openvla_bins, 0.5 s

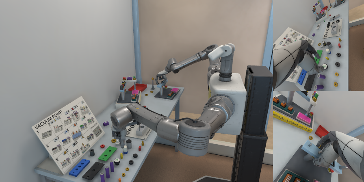R 231 -65 2020, 8 90 42, -89 -13 43, 43, tips 14 21 134, 25 80 135, 6 80 136, -11 45 63. L -77 267 1119, 5 93 36, 31 33 -89, 18, tips 15 -27 134, 17 -75 135, 7 -47 80, -11 -44 71. Base. Camera 1583, -5 -93 -36

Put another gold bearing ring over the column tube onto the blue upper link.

127 110 121 128 128 128 106 128 129 128 128 127 128 129 127 127 128 127 131 128 128 128 128 128 128 45 128 128 128 128 128 128 128 128 128 128 128 128 128 128 128
